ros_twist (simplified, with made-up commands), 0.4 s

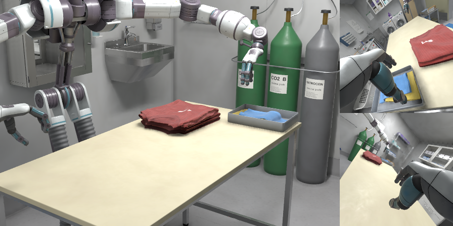R 577 -609 183, 18 47 -87, 30 81 50, 60, tips 21 18 153, 30 98 155, 6 98 155. L 707 579 196, 4 -10 -99, -31 94 -11, 111, tips 21 8 153, 30 -124 155, 6 -124 155. Base. Camera 2035 -1506 764, -64 71 -29, 74 67 0

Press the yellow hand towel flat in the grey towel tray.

right_twist: {linear: {x: 0.000, y: 0.000, z: 0.000}, angular: {x: 0.00, y: 0.00, z: 0.00}}
right_gripper: {position: 0.060}
right_thumb: {thumb_x: 0.000, thumb_y: 0.000, thumb_z: 0.000}
right_index: {index_x: 0.000, index_y: 0.000, index_z: 0.000}
right_middle: {middle_x: 0.000, middle_y: 0.000, middle_z: 0.000}
left_twist: {linear: {x: -0.126, y: -0.036, z: 0.081}, angular: {x: -0.09, y: -0.04, z: 0.24}}
left_gripper: {position: 0.112}
left_thumb: {thumb_x: 0.000, thumb_y: 0.000, thumb_z: 0.000}
left_index: {index_x: 0.000, index_y: 0.000, index_z: 0.000}
left_middle: {middle_x: 0.000, middle_y: 0.000, middle_z: 0.000}
cmd_vel: {linear: {x: 0.000, y: 0.000}, angular: {z: 0.000}}
